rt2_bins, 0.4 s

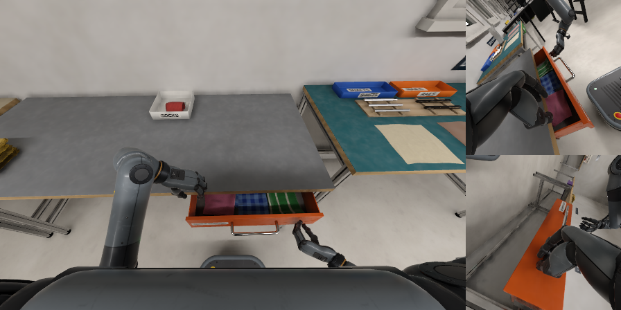R 283 -283 702, 95 0 -32, 0 100 0, 4, tips 17 36 123, 24 57 124, 6 57 124, -13 57 121. L 346 142 881, 1 0 -100, -13 99 0, 32, tips 17 -22 123, 26 -71 125, 6 -71 124, -15 -71 121. Base. Head 0 52. Camera 124 0 1388, 62 0 -79, 0 -100 0

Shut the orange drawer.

0 149 128 127 128 122 128 243 128 128 128 128 128 128 128 128 128 128 129 129 128 128 128 128 128 128 169 128 128 128 128 128 128 128 128 128 128 128 128 128 128 128 128 128
